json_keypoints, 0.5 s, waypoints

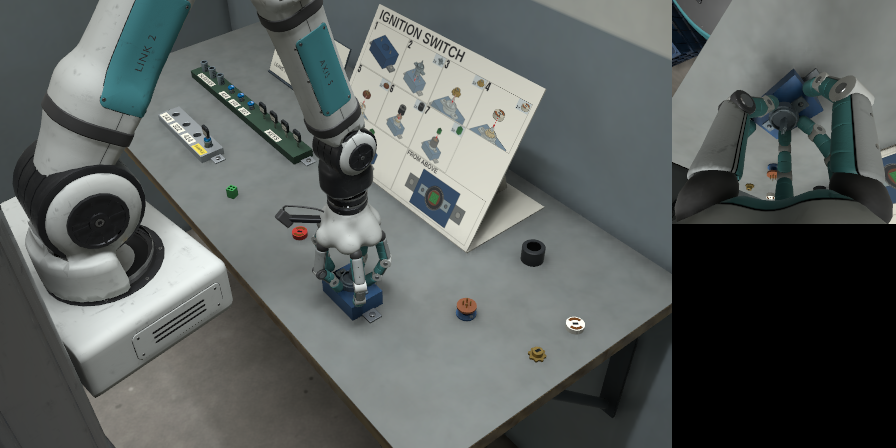R 405 -58 46, -2 -1 -100, 97 -24 -2, 33, tips 0 -24 148, 45 -14 147, 15 20 147, -14 21 147, -45 -14 147. Base. Camera -159 -692 891, 49 58 -65, 72 -69 -6
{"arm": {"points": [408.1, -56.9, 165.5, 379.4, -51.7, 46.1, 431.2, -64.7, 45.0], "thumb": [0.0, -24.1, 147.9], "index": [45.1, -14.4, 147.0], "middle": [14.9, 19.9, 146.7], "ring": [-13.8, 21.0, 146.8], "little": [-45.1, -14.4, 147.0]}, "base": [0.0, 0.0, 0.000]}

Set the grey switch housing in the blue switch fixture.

{"arm": {"points": [409.0, -57.1, 165.3, 371.3, -49.6, 46.0, 441.5, -67.2, 44.7], "thumb": [0.0, -35.1, 143.1], "index": [45.5, -14.6, 146.5], "middle": [21.6, 29.1, 146.0], "ring": [-20.1, 29.5, 145.8], "little": [-45.4, -14.6, 146.5]}}
